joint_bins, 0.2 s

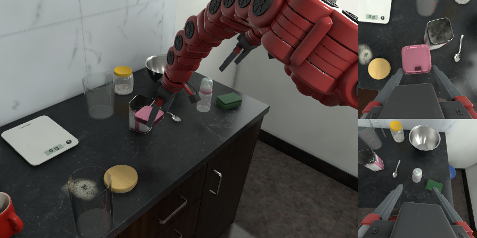R joints 13 9 -29 30 -57 -35 -33, 643 -203 241, 50 -4 -87, -6 -100 1, 80. L joints 34 37 -35 -13 13 -11 38, 688 118 141, 30 6 -95, 20 -98 0, 78. Torso joints 825. Camera 127 736 735, 50 -64 -58, -75 -65 8

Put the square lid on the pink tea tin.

127 128 128 128 127 127 128 255 114 122 143 137 94 118 145 219 126
